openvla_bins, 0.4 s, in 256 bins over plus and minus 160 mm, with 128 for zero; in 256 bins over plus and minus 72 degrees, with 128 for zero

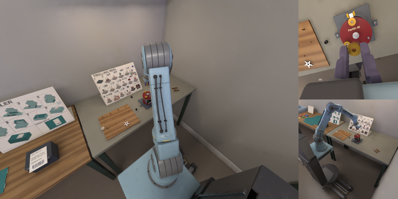R -27 -128 831, -17 49 85, 85 -36 38, 19. Base. Camera 1511, 0 -72 -70

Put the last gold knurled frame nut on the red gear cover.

159 164 168 128 127 127 33 128 128 128
